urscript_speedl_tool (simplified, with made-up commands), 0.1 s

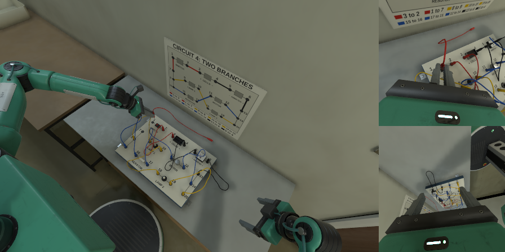R 250 643 77, -31 89 34, -74 0 -68, 90. L -151 781 560, 66 75 10, 28 -12 -95, 10. Base. Camera 898, 5 84 53, 100 -6 0

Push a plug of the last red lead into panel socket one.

right: speedl(in_tool([0.000, 0.000, 0.000, 0.00, 0.00, 0.00]), a=5)
right: rq_move(45)
left: speedl(in_tool([-0.093, -0.025, 0.047, 0.05, 0.01, 0.32]), a=5)
left: rq_move(255)
set_base([0.000, 0.000, 0.00])
